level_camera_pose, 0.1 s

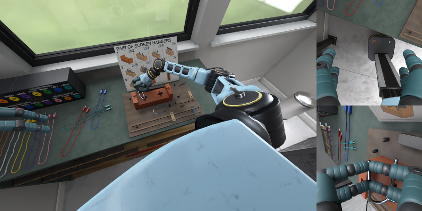R -140 532 445, -70 67 -22, 62 74 28, 0, tips 19 -6 107, 19 6 108, -19 6 108, -19 -6 108. L -342 251 61, 0 100 0, 81 0 59, 112, tips 19 66 131, 19 -66 131, -19 -66 131, -19 66 131. Base. Head -36 58. Camera 630, 0 85 52, 100 0 0
R465633361430567478562574528000t500500500i500500500m500500500r500500500 L415563265500600500581500559112t500500500i500500500m500500500r500500500 B500500500 E500500

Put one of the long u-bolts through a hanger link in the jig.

R464630359424561479545573551000t500511490i500482482m500482481r500518482
